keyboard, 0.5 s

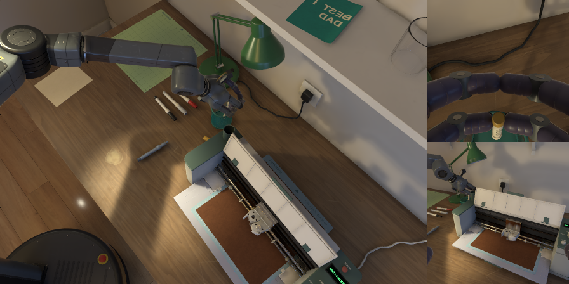R -72 717 -92, 44 23 87, 89 -3 -45, 151, tips 22 -87 176, 22 87 176, -22 87 176, -22 -87 176. L 111 990 663, 64 72 27, 38 0 -92, 0, tips 22 9 155, 22 -7 156, -22 -13 156, -22 15 156. Camera 1122, 3 90 44, 100 -3 0

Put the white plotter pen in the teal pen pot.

L> f5 z9 thumb 0 10 2 index 0 -12 2 middle 0 -7 1 ring 0 6 2
